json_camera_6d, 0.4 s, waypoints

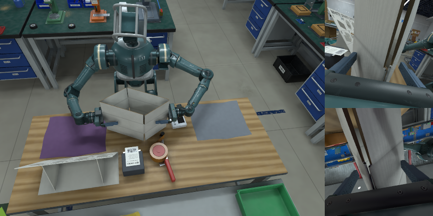R -284 43 1242, 98 -10 16, -17 -79 59, 110. L -38 38 1254, -99 9 -14, -16 -79 60, 110. Base. Camera 1167, 5 -61 -79
{"right": {"position": [-0.284, 0.043, 1.242], "rotation": [-0.064, 0.609, 0.790, -0.174, -0.787, 0.592], "gripper": 0.110}, "left": {"position": [-0.038, 0.038, 1.254], "rotation": [0.055, -0.609, -0.791, -0.158, -0.788, 0.596], "gripper": 0.110}, "base": [0.000, 0.000, 0.000]}

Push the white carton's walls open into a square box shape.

{"right": {"position": [-0.306, 0.045, 1.239], "rotation": [-0.067, 0.610, 0.790, -0.174, -0.787, 0.592], "gripper": 0.110}, "left": {"position": [-0.016, 0.037, 1.258], "rotation": [0.052, -0.609, -0.791, -0.158, -0.787, 0.596], "gripper": 0.110}, "base": [0.000, 0.000, 0.000]}
